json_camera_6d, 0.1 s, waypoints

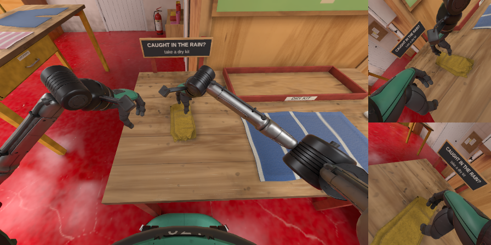R -3 -70 597, -1 61 79, -32 -75 58, 47, tips 16 15 124, 24 77 126, 6 78 125, -10 40 66, -22 39 59. L -159 -13 463, 1 63 78, -31 74 -59, 40, tips 15 -19 124, 23 -74 125, 6 -74 125, -10 -40 66, -21 -39 59. Base. Head 0 46. Camera 1316, 0 -62 -78
{"right": {"position": [-0.003, -0.070, 0.597], "rotation": [-0.948, 0.247, -0.200, -0.318, -0.753, 0.576], "gripper": 0.047, "thumb": [0.016, 0.015, 0.124], "index": [0.024, 0.077, 0.126], "middle": [0.006, 0.078, 0.125], "ring": [-0.010, 0.040, 0.066], "little": [-0.022, 0.039, 0.059]}, "left": {"position": [-0.159, -0.013, 0.463], "rotation": [0.951, 0.238, -0.200, -0.311, 0.743, -0.593], "gripper": 0.040, "thumb": [0.015, -0.019, 0.124], "index": [0.023, -0.074, 0.125], "middle": [0.006, -0.074, 0.125], "ring": [-0.010, -0.040, 0.066], "little": [-0.021, -0.039, 0.059]}, "base": [0.000, 0.000, 0.000], "head": [0.001, 0.800]}

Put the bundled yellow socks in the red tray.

{"right": {"position": [0.008, -0.036, 0.566], "rotation": [-0.957, 0.227, -0.178, -0.289, -0.754, 0.590], "gripper": 0.050, "thumb": [0.016, 0.015, 0.124], "index": [0.024, 0.079, 0.125], "middle": [0.006, 0.079, 0.125], "ring": [-0.010, 0.040, 0.066], "little": [-0.021, 0.039, 0.059]}, "left": {"position": [-0.159, -0.013, 0.463], "rotation": [0.948, 0.244, -0.205, -0.319, 0.739, -0.594], "gripper": 0.039, "thumb": [0.015, -0.020, 0.124], "index": [0.023, -0.074, 0.125], "middle": [0.006, -0.074, 0.125], "ring": [-0.010, -0.041, 0.066], "little": [-0.021, -0.039, 0.059]}, "base": [0.000, 0.000, 0.000], "head": [0.018, 0.795]}
